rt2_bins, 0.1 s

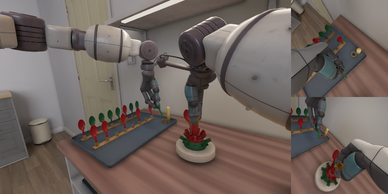R 784 51 141, 0 1 -100, 94 35 0, 18, tips 21 38 153, 34 75 155, 9 77 155. L 855 277 132, -10 -51 -85, -15 -84 52, 0, tips 22 -50 153, 33 -63 155, 9 -63 154. Base. Camera 348 -146 323, 70 68 -23, 68 -73 -7

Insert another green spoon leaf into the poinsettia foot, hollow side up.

0 128 128 125 128 128 128 249 127 127 128 128 129 128 127 130 129 124 113 122 110 129 121 255 128 128 128 128 128 128 128 128 128 128 128 128
